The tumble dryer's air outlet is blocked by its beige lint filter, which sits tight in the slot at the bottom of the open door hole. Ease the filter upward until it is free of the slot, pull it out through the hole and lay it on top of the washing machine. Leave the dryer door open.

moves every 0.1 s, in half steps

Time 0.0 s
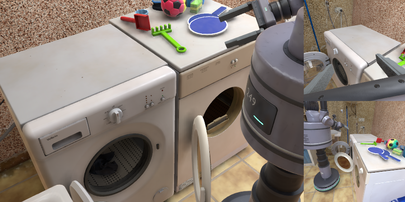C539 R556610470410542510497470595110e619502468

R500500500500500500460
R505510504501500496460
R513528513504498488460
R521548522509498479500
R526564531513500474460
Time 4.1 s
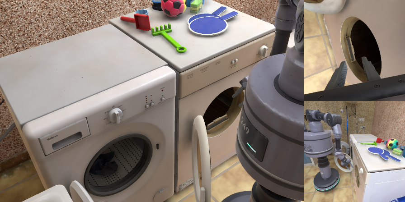C539 R593721516470586542450448570040e613583484

R500536500e500536500
R500536500e500536500
R500538500e500538500
R500540500e500538500
R500538500e500538500
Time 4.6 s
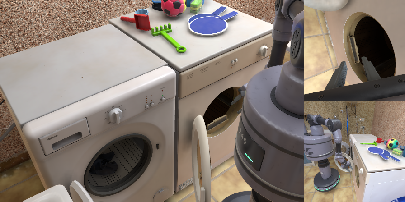C539 R593732516470586542450448570040e613594484

R500536500e500536500
R500534500e500534500
R500534500e500534500
R500532500e500532500
R500532500e500530500
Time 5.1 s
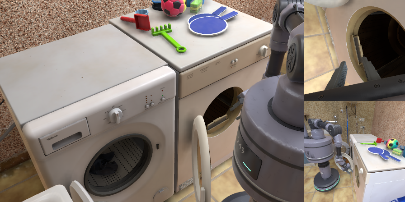C539 R593742516470586542450448570040e613604484

R500530500e502530501
R500524500e502524501
R500514500
hold
hold
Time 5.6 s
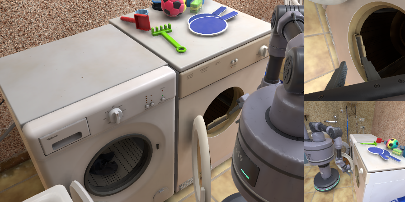C539 R593746516470586542450448570040e613608484

hold
hold
R493512515
R484524533
R477536545
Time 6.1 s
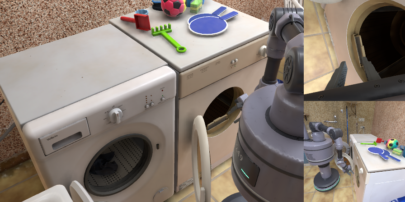C539 R592749519470586542450448570040e611611484

R473542550
R473546550
R474548548500502500500
R476546543
R480544538
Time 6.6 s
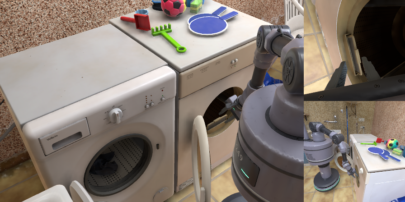C539 R584762532470586541450449570040e603627482

R483542530
R486540524
R488534518
R490528515
R494524513
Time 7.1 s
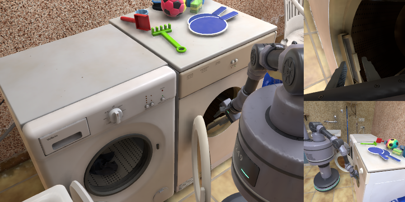C539 R580771538470586542450449570040e600641477

R494518511
R496510505
hold
hold
R500500503500500500460
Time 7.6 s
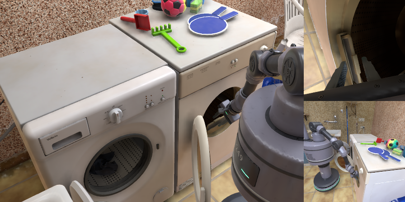C539 R579774540470586542451449570040e599645475

hold
R500500500
hold
hold
hold
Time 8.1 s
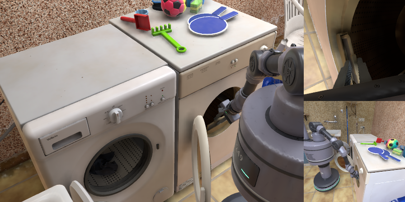C539 R580774540470586542451449570018e599645475

hold
hold
R500500500
R500496500
R499492502
R498490503
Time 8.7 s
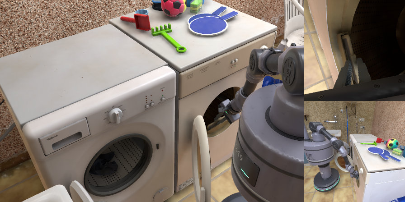C539 R580774539471586541450450571017e599643476

R498486503
R499484504
R499484504
R498482506
R498482506
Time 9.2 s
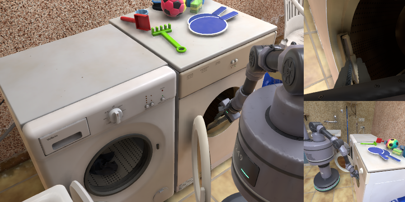C539 R580772539471587541450450571016e599641477

R499474504
R499474504
R498478506
R499484504
R500490500
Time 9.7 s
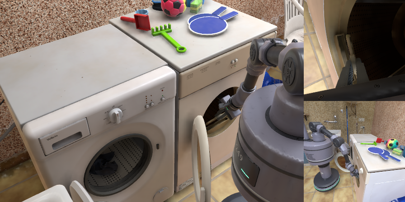C539 R580767540470586542451449570011e599635479

R500490500
R500492500
R500498500
R500500500
hold
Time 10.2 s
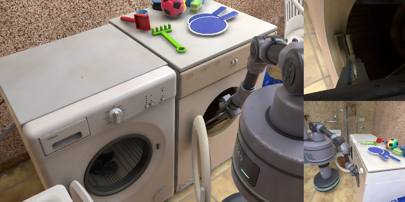C539 R580766540470586542451449570011e599634480

hold
R505496491502498507500
R509488479506494515500
R514474463505492522500
R514460450504490527500
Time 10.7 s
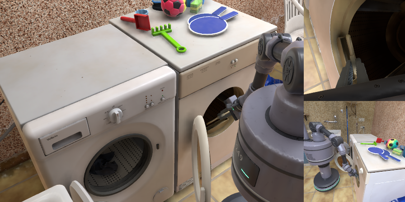C539 R582761534459580543454441566011e606632480

R513440439499488527500
R511420435493488525500
R504410434487488520500
R496408438485488516500
R488404444484490513500
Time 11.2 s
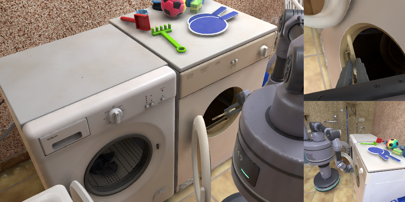C539 R584741519443574534459438567011e620612482

R484402449484490513500
R481400454486492512500
R478400457485494509500
R474400459485494509500
R470400461488494508500
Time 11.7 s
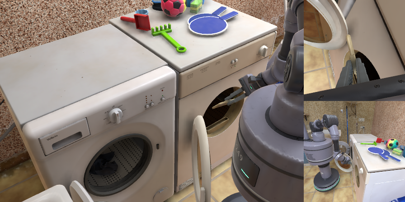C539 R578711505435573521460444573011e620585481

R469402462489496507500
R467402461489496507500
R466402463492496507500
R463402463493496505500
R460404463493496505500
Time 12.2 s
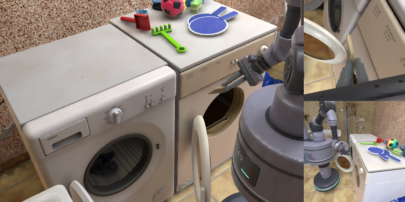C539 R570684495432572515461448576011e614559472

R460404463495498503500
R458404466496498502500
R454406468497496500500
R450408470498498499500
R448408472500498497500
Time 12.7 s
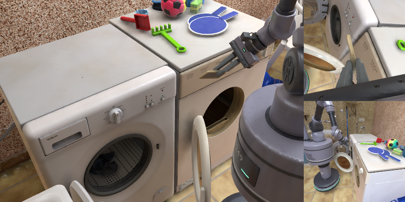C539 R558658486433573513459450576011e602535453

R444410474502498497500
R441412478505498497500
R433416482510498497500
R426422487513496500500
R414436495514494501500
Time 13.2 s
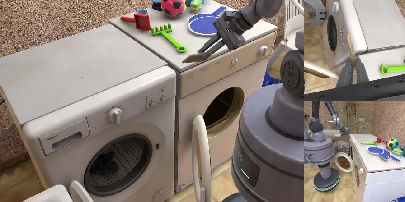C539 R540636481436574518456445571011e593521425

R404450505516492502500
R398466513517490504500
R395478519519490502500
R393490525517490501500
R392498526518490499500
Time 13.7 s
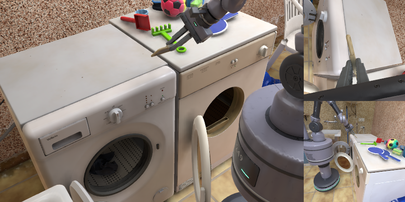C539 R514630484434572523451436559011e584521423

R394504528517492498500
R395508529517492498500
R395510532517492498500
R398512531517492498500
R405514529516492500500
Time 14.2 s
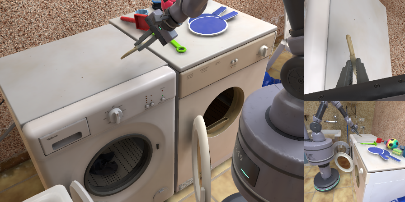C539 R483633492434569528444429542011e568528431

R412514530514492501500
R422518527516490502500
R432524525516490502500
R447528522512492502500
R461534520510494500500
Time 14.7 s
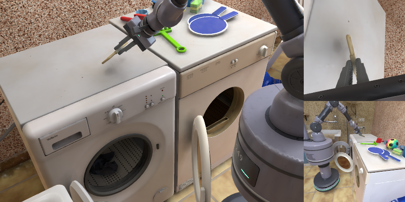C539 R465640498431565531441424529011e555539438

R475534516507496501500
R483532512
R491526508
R493518505
R498510503
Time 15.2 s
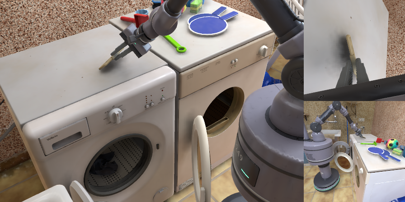C539 R461647501430565531441424526011e550545442

hold
R500500500
hold
R500502500500500500527
R500508500
R500514500500500500535
R500510500
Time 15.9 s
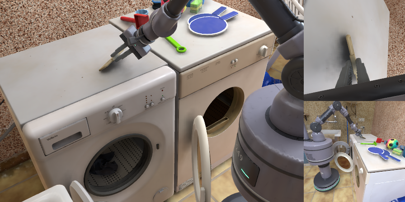C539 R461649501430565531441424526023e549546443

hold
hold
R500500500
R504500498
R512500494
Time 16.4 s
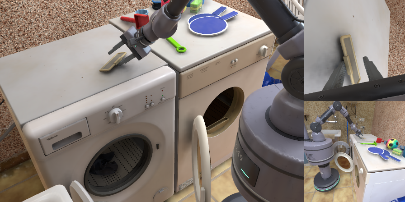C539 R461650501430565531441424526046e549546443

R517498491
R523496487
R532486477
R538470469500500500540
R543450465500500500540
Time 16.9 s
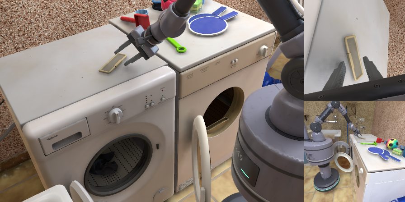C539 R469646496430564532441423526046e554540440

R543436465500500500540
R537438470498500499540
R527448478498500499536
R514470488
hold
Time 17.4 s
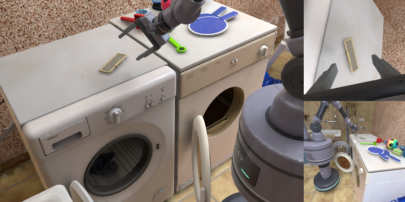C539 R478632489430564532442423527090e565529430

hold
hold
hold
hold
hold
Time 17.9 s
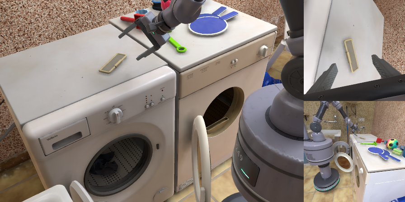C539 R478632489430564531441424527090e565529430

hold
hold
hold
hold
hold
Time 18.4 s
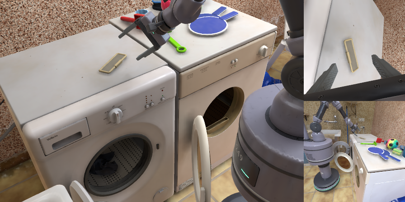C539 R478632489430564531441424527090e565529430

done
